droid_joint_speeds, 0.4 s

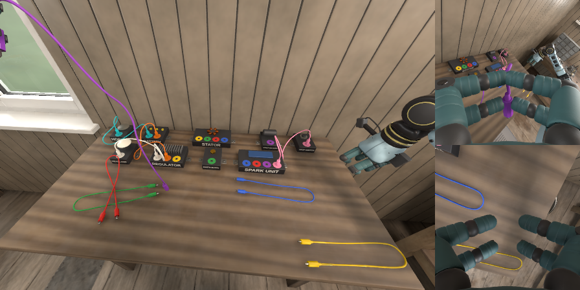R joints 48 66 -28 102 77 -104 95, 483 -374 147, 17 6 -98, 34 -94 0, 22, tips 19 -19 109, 19 20 109, -19 19 109, -19 -20 109. L joints 91 91 -38 103 141 -77 97, 385 303 500, 53 -78 -33, -62 -62 47, 0, tips 19 3 107, 19 -6 107, -19 -11 106, -19 11 106. Torso joints 642. Base. Camera 135 7 528, 73 6 -68, 8 -100 0

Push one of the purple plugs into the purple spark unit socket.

[0.00, 0.00, 0.00, 0.00, 0.00, -0.01, 0.00, 0.80, 0.000, 0.000, 0.000, 0.000, 0.000, 0.000, 0.000, 0.000, 0.000, 0.000, 0.000, 0.000, 0.25, -0.58, -0.26, 0.14, 0.18, 0.06, 0.38, 1.00, 0.000, 0.000, 0.000, 0.000, 0.000, 0.000, 0.000, 0.000, 0.000, 0.000, 0.000, 0.000, -0.002, 0.000, 0.000, 0.000]
